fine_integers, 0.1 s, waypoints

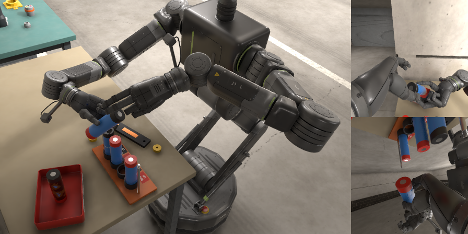R 542 80 285, 6 95 30, -69 26 -68, 32, tips 17 22 124, 24 68 125, 5 70 125, -10 43 56, -22 42 51. L 509 119 382, 45 -57 -69, -89 -31 -33, 82, tips 15 2 124, 24 -95 125, 6 -95 126, -10 -40 66, -22 -40 59. Base. Camera 805 651 925, -49 -52 -69, -78 62 9
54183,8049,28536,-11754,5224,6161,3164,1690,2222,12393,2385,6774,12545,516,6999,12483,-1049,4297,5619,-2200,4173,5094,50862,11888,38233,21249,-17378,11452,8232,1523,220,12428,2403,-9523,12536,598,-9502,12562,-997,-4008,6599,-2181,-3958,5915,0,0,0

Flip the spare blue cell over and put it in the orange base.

55383,7594,29561,-10775,5855,7524,1775,1710,5119,11494,2158,5194,12089,506,5493,11924,-979,4240,5601,-2127,4087,5153,50858,11910,38170,21235,-17407,11396,8227,1530,210,12431,2399,-9542,12533,688,-9524,12561,-1003,-3994,6506,-2087,-3958,5849,30,-33,8
